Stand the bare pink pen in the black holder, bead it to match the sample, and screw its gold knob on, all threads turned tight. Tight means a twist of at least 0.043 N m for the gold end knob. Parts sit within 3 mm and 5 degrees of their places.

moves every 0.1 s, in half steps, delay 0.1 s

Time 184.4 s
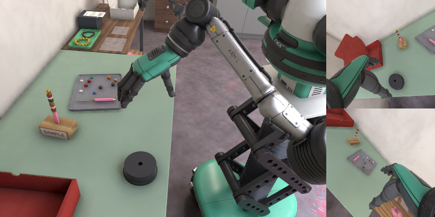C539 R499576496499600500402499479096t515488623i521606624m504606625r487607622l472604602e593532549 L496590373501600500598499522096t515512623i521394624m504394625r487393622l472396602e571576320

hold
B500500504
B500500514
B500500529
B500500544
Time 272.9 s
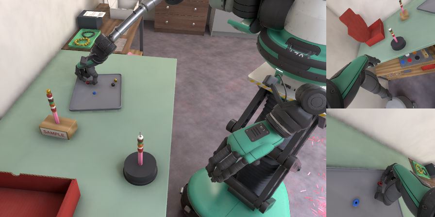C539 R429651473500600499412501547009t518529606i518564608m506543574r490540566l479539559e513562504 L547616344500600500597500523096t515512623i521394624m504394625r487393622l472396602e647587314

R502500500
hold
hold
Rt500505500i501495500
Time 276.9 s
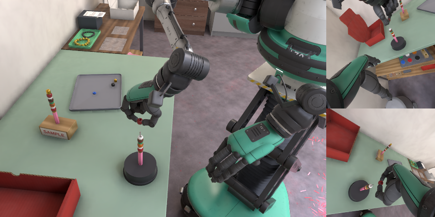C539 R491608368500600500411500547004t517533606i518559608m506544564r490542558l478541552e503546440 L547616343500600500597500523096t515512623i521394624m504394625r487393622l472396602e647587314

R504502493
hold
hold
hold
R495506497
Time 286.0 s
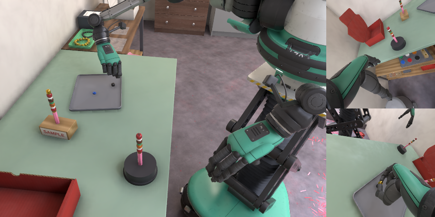C539 R458640470499600499555500416001t518535606i518557608m506545563r490541557l478541551e515560508 L547616344500600500597500523096t515512623i521394624m504394625r487393622l472396602e647587314

R533458375500488498500r500502499
R533458375500488498500
R534458376500488500500
R534458376500488500500
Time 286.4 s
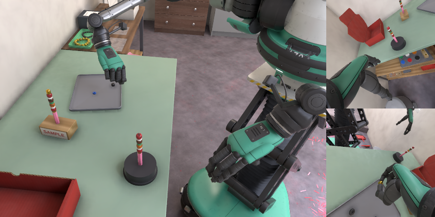C539 R466630443500600500562500422001t518535606i518557608m506545562r490543556l478542551e512559504 L547616344500600500597500523096t515512623i521394624m504394625r487393622l472396602e647587314

R536458376500488500500e470490452
R536458376498488499500e468484444
R534456376498488500500
R534458376500488500500
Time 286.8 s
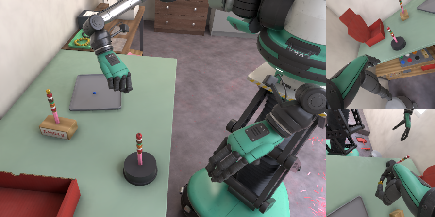C539 R472623421500600500568500427001t518535606i518557608m506545562r490543556l478542551e507557496 L547616344500600500597500523096t515512623i521394624m504394625r487393622l472396602e647587314

R534458376500488500500
R534458376498490500500
R534458376498490500500e480480408
R534460378498490500500e484480399
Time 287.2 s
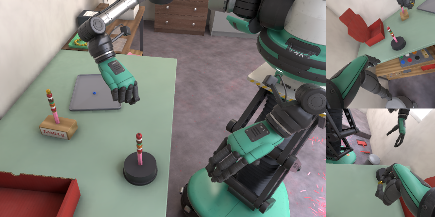C539 R479614396500600500574500433001t518535606i518557608m506545562r490543556l478542551e501555479 L547616344500600500597500523096t515512623i521394624m504394625r487393622l472396602e647587314

R533464383500490500500e491484397
R530482394500492500500e497496404
R525496409e502500417
R519506434498498500500e504506439
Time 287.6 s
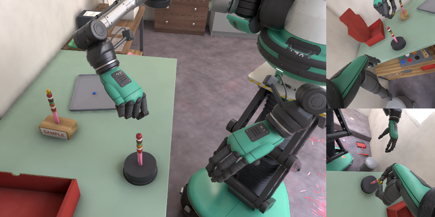C539 R486608370500600500579500438001t518535606i518557608m506545562r490543556l478542551e499552455 L547617344500600500597500523096t515512623i521394624m504394625r487393622l472396602e647587314

R513506454e505504460
R507506478e503502479
hold
hold
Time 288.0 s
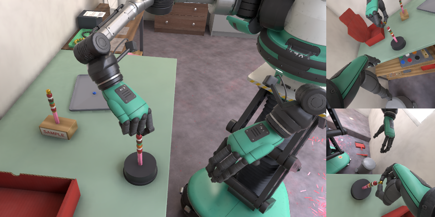C539 R488609362500600500579500439001t518535606i518557608m506545562r490543556l478542551e500553449 L547617344500600500597500523096t515512623i521394624m504394625r487393622l472396602e647587314

hold
hold
R505508503
R510518506
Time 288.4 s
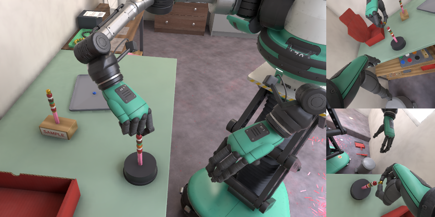C539 R488609362500600499579500439001t518535606i518557608m506545562r490543556l478542551e500552449 L547616344500600500597500523096t515512623i521394624m504394625r487393622l472396602e647587314

R510520506
R505516505
hold
hold
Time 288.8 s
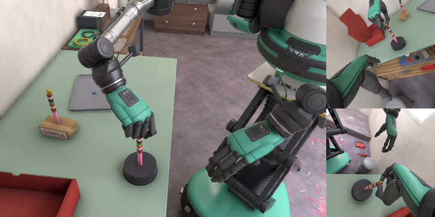C539 R490612363500600499579500439001t518535606i518557608m506545562r490543556l478542551e500554451 L547616344500600500597500523096t515512623i521394624m504394625r487393622l472396602e647587314

hold
R499502502502548500500
R499500506502594501500e496470583
R500500510500608502500
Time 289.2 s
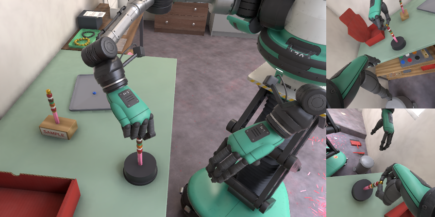C539 R489613363500600500565500424001t518535606i518557608m506545562r490543556l478542551e499554453 L547617343500600501597500523096t515512623i521394624m504394625r487393622l472396602e647587314

R502500508498598500500
R503500503498590500500e508452543 Le500500498
R502500501498584500500
R503500503498576500500
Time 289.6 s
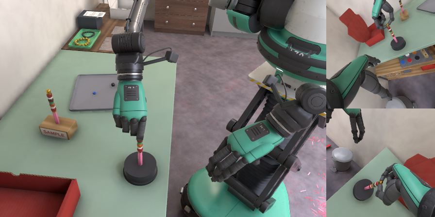C539 R490612364500600500504500400001t518535606i518557608m506545562r490543556l478542551e500545467 L547616344500600500597500523096t515512623i521394624m504394625r487393622l472396602e647586314

R503502505500576500500e503486505
R503502503500582500500e494524499
R500502502500590500500e491542488 Le502502500
R499502502500600500500
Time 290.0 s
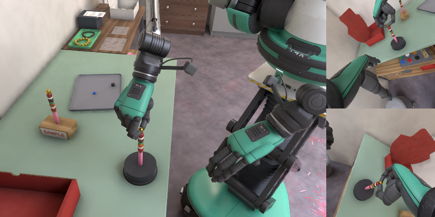C539 R490613365500600499451500413001t518535606i518557608m506545562r490543556l478542551e501542469 L547616344500600500597500523096t515512623i521394624m504394625r487393622l472396602e647586314

R499502502500610500500
R502502501502618501500
R502500501502622501500e509492393
R504502501504624499500
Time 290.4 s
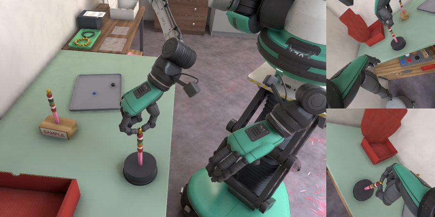C539 R490613365501600499405500470001t518535606i518557608m506545562r490543556l478542551e500544459 L547616344500600500597500523096t515512623i521394624m504394625r487393622l472396602e647586314

R504502501504624499500e525500385
R506502501504602499500
R504500501502558500500
R502502501502520500500
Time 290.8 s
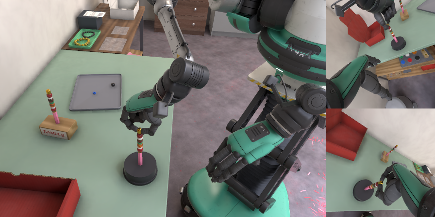C539 R491613365500600499410500544001t518535606i518557608m506545562r490543556l478542551e504544438 L547616343500600500597500523096t515512623i521394624m504394625r487393622l472396602e647586314

hold
hold
hold
Rt500504499i501495497
Rt500502500i500498499
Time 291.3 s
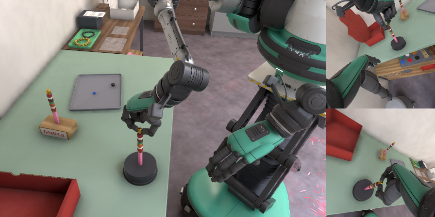C539 R491613365500600499412500547001t518535606i518557608m506545562r490543556l478542551e504545436 L547616344500600500597500523096t515512623i521394624m504394625r487393622l472396602e647586314

Rt500499500i500501500
Rt500499500
Rt500498500i500502500
R500500500t500497501i499502500
Rt500496500i499504500
Rt500498500i499504500m500499503r500499502l500499501
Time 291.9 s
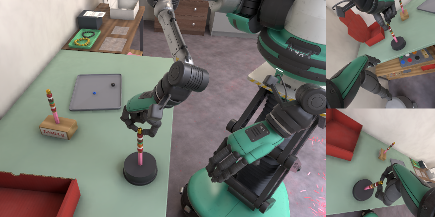C539 R491613365500600499411500547005t517532607i518560608m506545562r490543556l478542551e504545436 L547616344500600500597500523096t515512623i521394624m504394625r487393622l472396602e647586314

Rm500499506r500496504l501497503
Ri500501500r500499505l501498505
R500498500500496500500m500500506r500499503
R500500498500458500500m500500506r500501504l500500502e493486529
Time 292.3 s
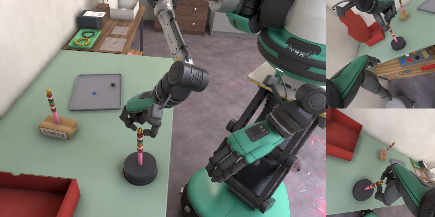C539 R491613365500600499411500547009t517530607i518563608m506544567r490541560l479539554e504545436 L547616344500600500597500523096t515512623i521394624m504394625r487393622l472396602e647586314

R498500499500414500500m500500505l500500502
R498500499500388500500m500500502r499500503
R498500499500380498500m500500501l500500502e481494601
R497500495500378498500m500500501r500500502
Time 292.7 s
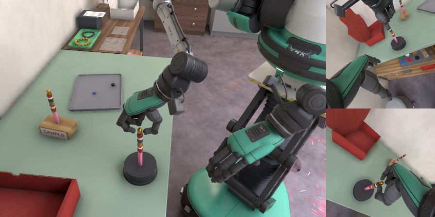C539 R490613365500600500400500501009t517530607i518563608m506544573r490541563l478539557e502543446 L547616343500600500597500523096t515512623i521394624m504394625r487393622l472396602e647586314

R497498495498380500500r500500501l501500502
R499498496496388501500r500499501e497510581
R500498498498398499500r500499501e501500555
R500498498498406499500
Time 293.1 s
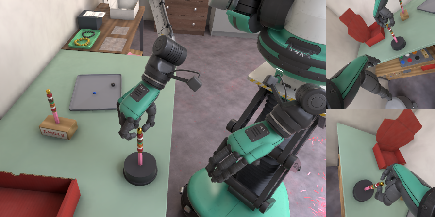C539 R490613364500600501431500428008t517530607i518563608m506543574r490541565l479539559e500544464 L547616344500600500597500523096t515512623i521394624m504394625r487393622l472396602e647586314

R497496497498412499500
R498498499498416499500
R497498497498418499500
R499498496498414499500e492564485
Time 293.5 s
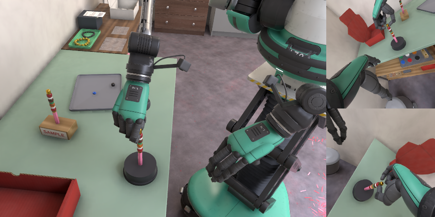C539 R490613364500600501486501401008t517530607i518563608m506543574r490540566l479539560e500546469 L547616344500600500597500523096t515512623i521394624m504394625r487393622l472396602e647586314

R501498496498408499500e494578466
R500502498500398498500
R499498496500390498500
R503500497500414498500
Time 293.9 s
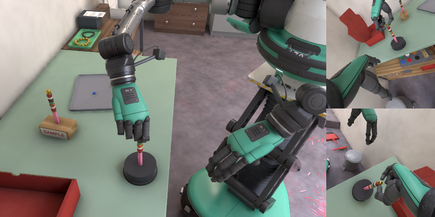C539 R489613363499600500547500412008t517530607i518563608m506543574r490540566l479539560e499558463 L547616344500600500597500523096t515512623i521394624m504394625r487393622l472396602e647586314

R503498497498456499500
hold
hold
hold
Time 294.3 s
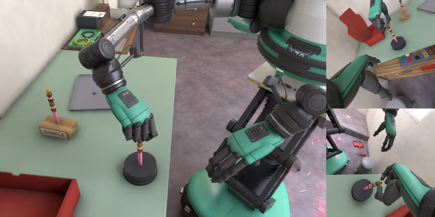C539 R490613362500600499577499436008t517530607i518563608m506543574r490540566l479539560e500561453 L547617343500600500597500523096t515512623i521394624m504394625r487393622l472396602e647586314

R501498504502502501500
R502498508
hold
hold
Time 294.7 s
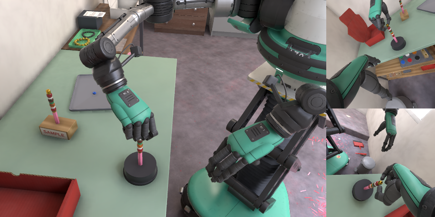C539 R490613363500600500576500436008t517530607i518563608m506543574r490540566l479539560e499561453 L547616343500600500597500523096t515512623i521394624m504394625r487393622l472396602e647586314

hold
hold
Rt500503500i500497500
Rt500505500i500495500
Ri500495500
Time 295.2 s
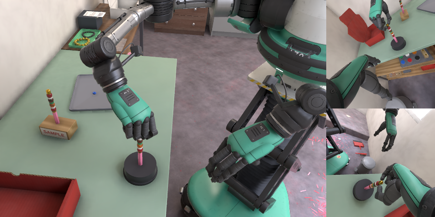C539 R490613364500600500576500435006t517531607i518562608m506543574r490540566l479539560e499561454 L547616343500600500597500523096t515512623i521394624m504394625r487393622l472396602e647586314

Rt500503500i500495500
Rt500499500i500499500
Rt501499498i501498498l500500499
Rt501502497i501496497m500500497r500500497l500500498
Rt501505497i501495497l501500497
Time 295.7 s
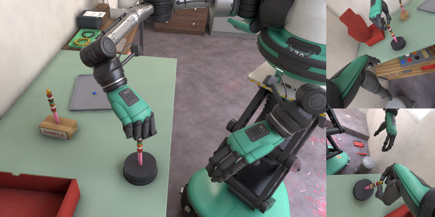C539 R490613364500600500576500435003t518533606i519558608m506543574r490540566l479539559e499561454 L547616344500600500597500523096t515512623i521394624m504394625r487393622l472396602e647586314

R500498500500508500500m500500497r500500497
R500500502500546500500t500505498i501495498m500500497r500500497l501501497
R500500502500588502500m500500497
R501500506498604500500t500505499i501494498m500500497r500500497l500500498e499478589
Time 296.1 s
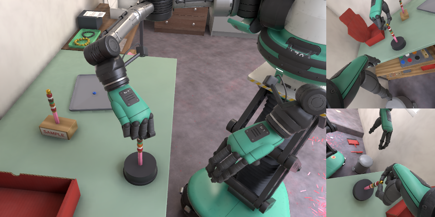C539 R490613364500600500562500422001t518535605i519557607m506544569r490540562l479540555e499561457 L547617343500600501597500523096t515512623i521394624m504394625r487393622l472396602e647586314

R503498505498602500500m500500497r500500497l500500498
R501500504498596500500
R502500501498590500500t501505498m500500497r500501497l500501498
R502500501500588500500
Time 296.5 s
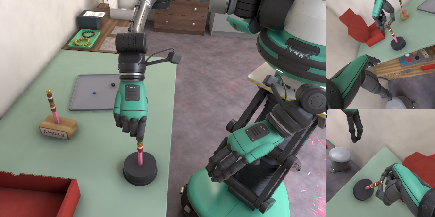C539 R490613364500600500498500400001t517534606i519557608m506544566r490540559l479540553e499556471 L547616344500600500597500523096t515512623i521394624m504394625r487393622l472396602e647587314

R503500503500592500500
R500500502500596500500m500501498r500501499l500501499
R500500500500602500500
R502500500500612502500
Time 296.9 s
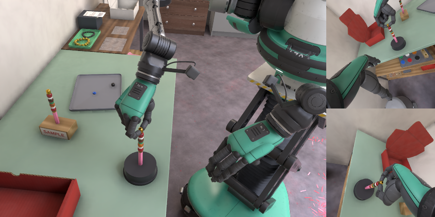C539 R490613365501600500439500421001t517535606i519557608m506544563r490541557l478541551e499554471 L547616344500600500597500523096t515512623i521394624m504394625r487393622l472396602e647587314

R504500499500618502500r499502499e499496410
R504500499502620501500
R502500500502620501500e512500390
R504500501504620499500
